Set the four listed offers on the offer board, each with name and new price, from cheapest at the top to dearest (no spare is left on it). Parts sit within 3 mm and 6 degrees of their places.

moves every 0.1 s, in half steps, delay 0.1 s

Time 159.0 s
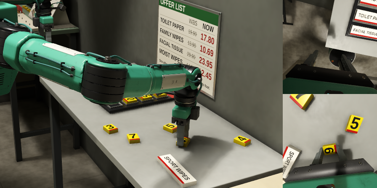C522 R533672585499600500535500594043e476596513 L396640741500600500550500413080e308594772

R490450510500490498500
R480440522500480500500
R461444544500462500500
R445454565500444500500
R430470584500426500500
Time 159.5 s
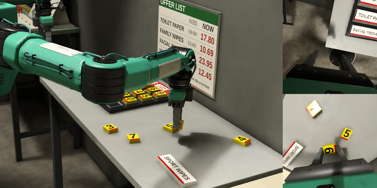C522 R527659592500600500513500599043e476596513 L396640741500600500550500413080e308594772

R418488596500414500500
R413496601500408500500
R411498603500406500500
R411498603500406500500
R413500603500408500500e557492591
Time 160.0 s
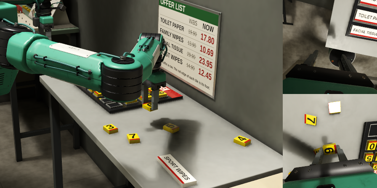C522 R502657623500600500427500569043e489601530 L396640741500600500550500413080e308594772

R413502603500408500500e555482602
R411502605500406500500
R411512601500406502500
R416516598502410502500
R426518586502422500500
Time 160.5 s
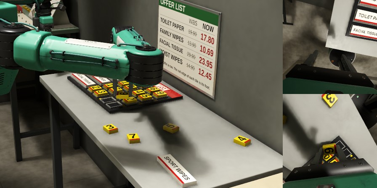C522 R478660651500600500401500486043e502601561 L396640741500600500550500413080e308594772

R437518570502436500500e514510599
R458512548502456500500e507506570
R474506527500474500500e504504542
R488502510500488500500
hold
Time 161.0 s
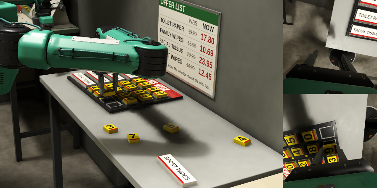C522 R468663664500600499413500450043e504602578 L396640741500600500550500413080e308594772

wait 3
R500500498
hold
hold
R500498498
hold
hold
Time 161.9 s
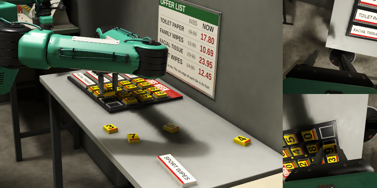C522 R468663664500600500413500450043e504603578 L396640741500600500550500413080e308594772

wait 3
R499510496
R501522494
R501522496500502498500
R500518498
R498514498
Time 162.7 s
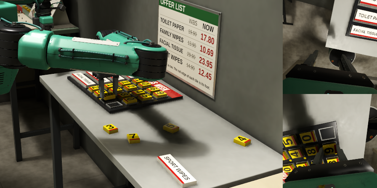C522 R469667663501600499413500451043e504605578 L396640741500600500550500413080e308594772

R498508498
hold
R500502498500500500510
R500500498500500500509
hold
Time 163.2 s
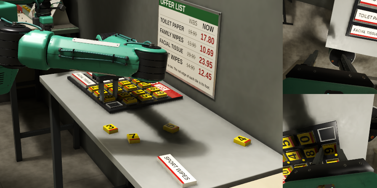C522 R469669663501600499413500451045e504605577 L396640741500600500550500413080e308594772

hold
R498496498
R498484498
R500468498
R508460490500498500500
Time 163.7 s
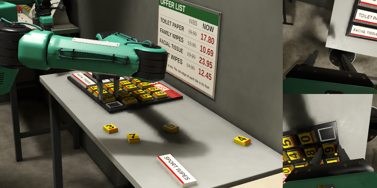C522 R469666663501600499413500451052e504604577 L396640741500600500550500413080e308594772

R517458481
R534464465500494500500
R552474450500492500500
R569486433500490500500e486482411
R581496420502490500500
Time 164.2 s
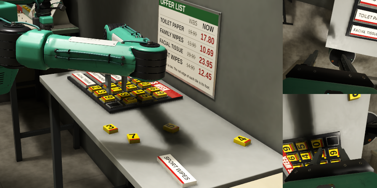C522 R478658654501600499416500446052e503601567 L396640741500600500550500413080e308594772

R585498418502488500500
R587500417500488500500
R587504417498488500500
R587508417500488498500
R587514419500488498500
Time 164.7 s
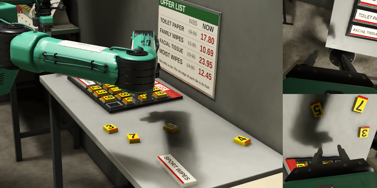C522 R503659631500600500422500437052e494599540 L396640741500600500550500413080e308594772

R583522420500490500500
R573528430500490500500
R559526443500492498500
R540518462500494498500
R522510478
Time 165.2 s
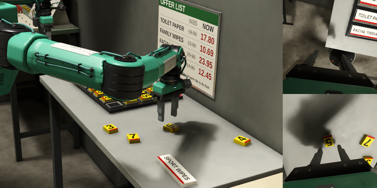C522 R524666611499600500429500430052e486599526 L396640741500600500550500413080e308594772

R508502490
R499498496
hold
hold
hold
hold
